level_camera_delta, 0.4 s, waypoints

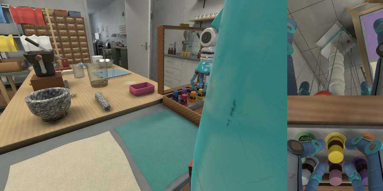R 267 210 547, 0 100 0, -98 0 20, 41, tips 0 -28 123, 28 0 123, 0 27 123, -27 0 123. L -378 -19 -250, -1 100 -1, -86 0 52, 126, tips 0 73 123, 73 0 123, 0 -73 123, -73 0 123. Base. Head -60 24. Camera 1150, 0 41 91, 100 0 0

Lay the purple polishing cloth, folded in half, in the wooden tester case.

R479452477500503500507t500497500i503500500m500504500r496500500 L500500500 B500500500
